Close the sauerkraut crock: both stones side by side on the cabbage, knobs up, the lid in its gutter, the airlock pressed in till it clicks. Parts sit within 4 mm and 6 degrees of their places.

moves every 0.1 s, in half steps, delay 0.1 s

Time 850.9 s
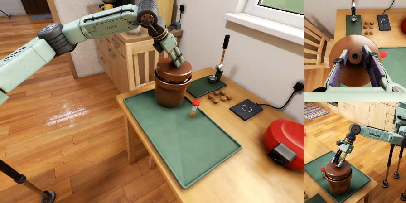C543 R533580409554578531550500413040e414560394

R499502498
R497510499
R498524501
R498532501
R499532498
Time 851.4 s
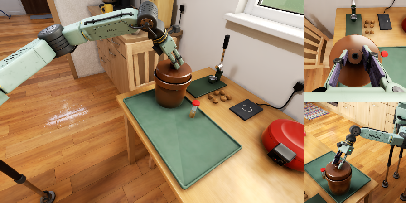C543 R533584409554578531550500413040e413561395

R499524498
R499514498
R497506499
hold
hold
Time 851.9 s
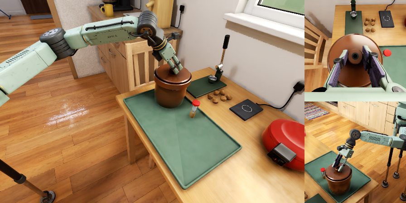C543 R533589409554578531550500413040e412565396

hold
R500498500500500500518
hold
hold
R500504500
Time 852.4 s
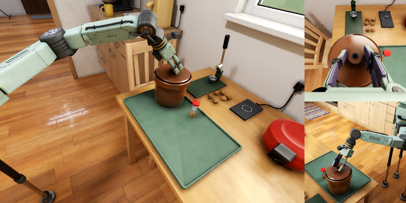C543 R532589409554578531550500413051e412565396

hold
hold
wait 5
R500502500
hold
hold
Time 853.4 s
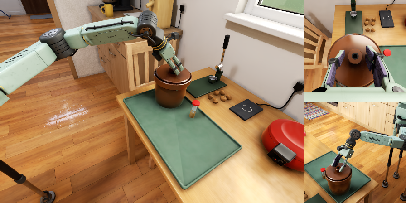C543 R532589409554578531550500413058e412565396

hold
R500478500500500500506e500482496
R506460494
R528458468
R556478437
R578504415500502500500
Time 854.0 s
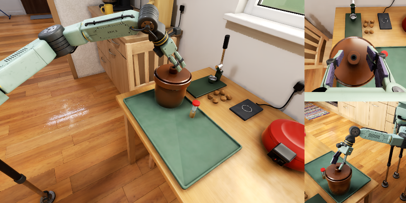C543 R534583406554578531550500413064e415561394

R585524407e579502445
R584540405502502499500e577508441
R579550410e568516442
R566572427499502498500
R543586454499502498500
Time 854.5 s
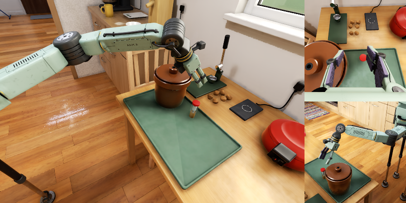C543 R555590383554579530548500412064e435562379

R516574484
R500550500
R495520507
hold
hold
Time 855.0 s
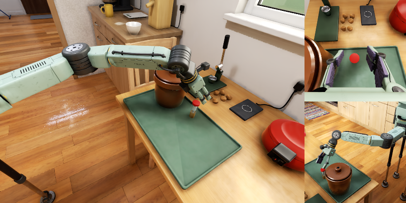C543 R560605378555578529548500412064e439570378

hold
R500516500
R499534498500500500488
R499554498e495518507
R500560500
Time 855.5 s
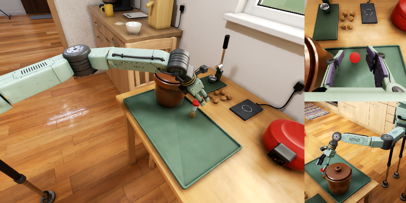C543 R560609378555578529548499412060e438572378

R500548500
R500530500500500500473
R500514500
R500506500
R500502500
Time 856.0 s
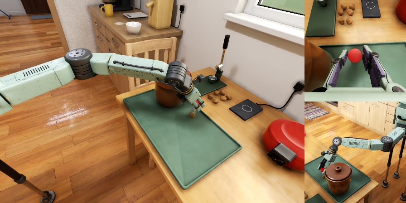C543 R560618378555578529548500412038e438576379

hold
hold
R500484500
R500460500
R500422500
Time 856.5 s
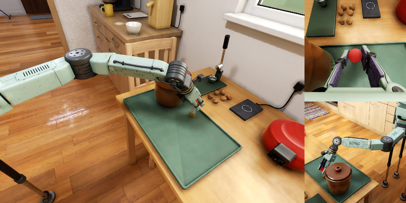C543 R560617378555578529548499412033e438576379

R500394500
R498378501e505438481
R496374505e503434477
R487374514e501438481
R477384525e491446489
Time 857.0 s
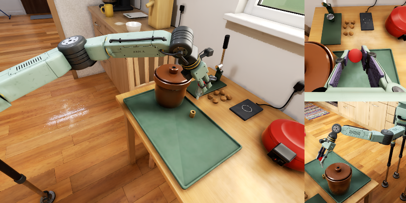C543 R559588379555578529548500412033e439563375

R461392544e475448505
R446412559500498500500
R431436577
R424466584501498502500
R423490586501496502500e428496556
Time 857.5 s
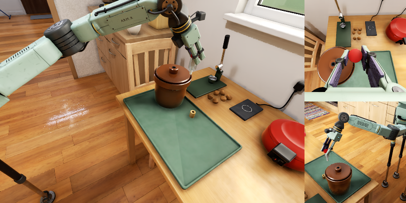C543 R546565393555578530548499412033e431552379

R430504578e430500550
R448510558e448508537
R467510535
R487506514
R496502505
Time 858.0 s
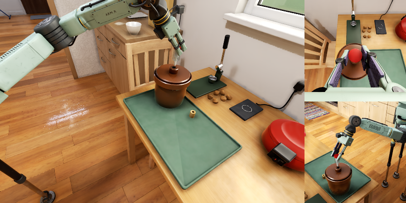C543 R532566408554578531550500413033e416553390

hold
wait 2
R501506502
R501510502
R501512502
R500512500
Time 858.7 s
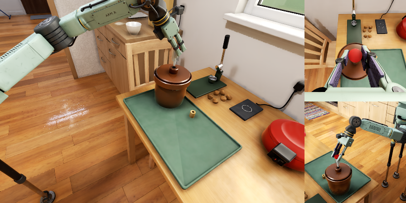C543 R532567409554578531550500413033e416554391

R500512500
R500512500
R500512500
R500512500
R500512500
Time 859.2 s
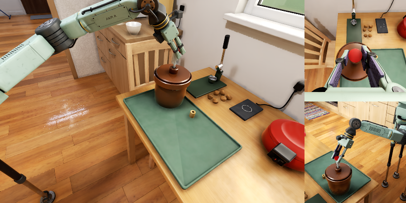C543 R532570409554578531550500413033e415556392

R500512500
R500512500
R500512500
R500512500
R500512500
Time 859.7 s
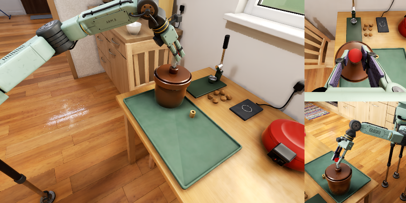C543 R532574409554578531550500413033e415557392

R500512500
R500512500
R500514500
R500518500
R500524500
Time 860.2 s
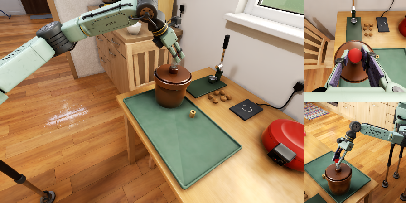C543 R532575409554578531550500413033e414559393

R501526502
R501526502
R501524502
R501518502e502500499
R501514502e499496498
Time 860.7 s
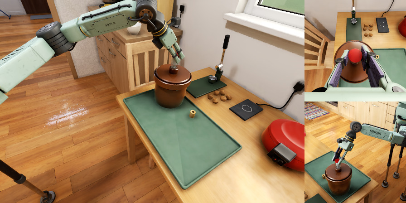C543 R532575408555577532550500413033e414559394

R501510502
R501504502
R500498500
R500496500
hold
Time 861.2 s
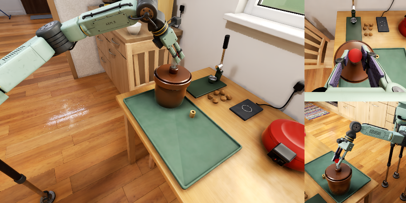C543 R532575409554578531550499413033e414558393

hold
R500498500500500500510
R500500500500500500517
hold
hold
hold
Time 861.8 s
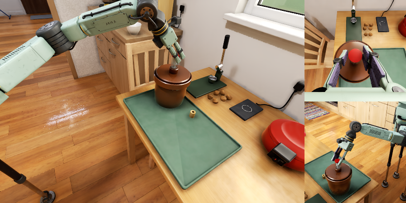C543 R532575409554578530550499413045e414558393

R500500500500500500540
R494492497500500500540
R486480492500500500540
R472456484500500500540
R462438478500498500540
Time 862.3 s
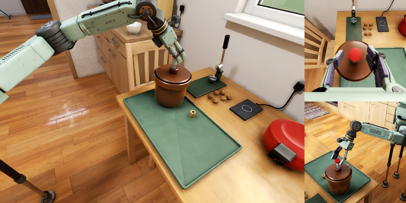C543 R531573408554578530550499413069e413557393

R455424475500498500540e472456495
R454418473501500502534e474454492
R458422476e487474494
R464430477e497486495
R475450485
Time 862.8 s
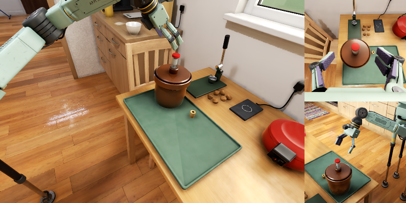C543 R520554402554578531550500413113e407548393

R483466491
R493486495
hold
hold
hold
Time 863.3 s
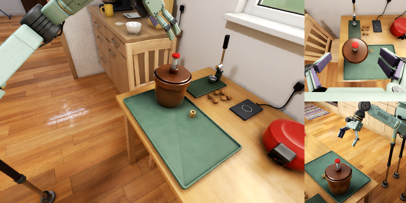C543 R516547399554578531550500413120e407546392

hold
hold
hold
hold
hold
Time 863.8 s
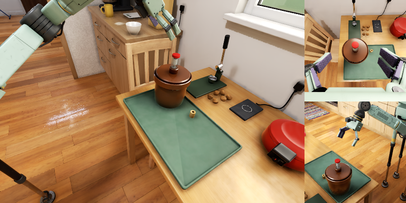C543 R516547399554578531550500413120e407546392

hold
hold
hold
hold
hold
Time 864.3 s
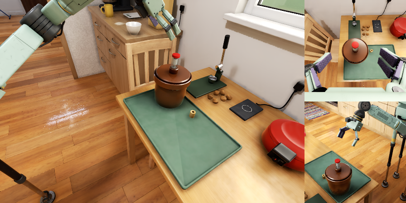C543 R516547399554578531550500413120e407546392

done
